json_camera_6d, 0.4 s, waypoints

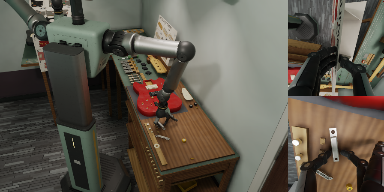R 116 186 1611, 0 80 60, 85 -32 42, 24, tips 0 -22 145, 23 101 131, 0 20 146, -23 101 131. L -615 -477 1867, -5 77 64, -42 -60 68, 0, tips 0 9 144, 23 -6 146, 0 -6 146, -23 -6 146. Base. Camera 1122, 2 -81 -59
{"right": {"position": [0.116, 0.186, 1.611], "rotation": [-0.522, -0.510, 0.684, 0.853, -0.316, 0.415], "gripper": 0.024, "thumb": [0.000, -0.022, 0.145], "index": [0.023, 0.101, 0.131], "middle": [0.000, 0.020, 0.146], "ring": [-0.023, 0.101, 0.131]}, "left": {"position": [-0.615, -0.477, 1.867], "rotation": [-0.908, 0.230, -0.351, -0.416, -0.599, 0.684], "gripper": 0.000, "thumb": [0.000, 0.009, 0.144], "index": [0.023, -0.006, 0.146], "middle": [0.000, -0.006, 0.146], "ring": [-0.023, -0.006, 0.146]}, "base": [0.000, 0.000, 0.000]}

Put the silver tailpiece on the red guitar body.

{"right": {"position": [0.116, 0.186, 1.611], "rotation": [-0.522, -0.510, 0.684, 0.853, -0.316, 0.415], "gripper": 0.012, "thumb": [0.000, -0.016, 0.145], "index": [0.023, 0.102, 0.129], "middle": [0.000, 0.013, 0.146], "ring": [-0.023, 0.103, 0.129]}, "left": {"position": [-0.615, -0.478, 1.867], "rotation": [-0.908, 0.231, -0.350, -0.416, -0.600, 0.683], "gripper": 0.000, "thumb": [0.000, -0.013, 0.131], "index": [0.023, 0.008, 0.138], "middle": [0.000, 0.007, 0.139], "ring": [-0.023, 0.008, 0.139]}, "base": [0.000, 0.000, 0.000]}
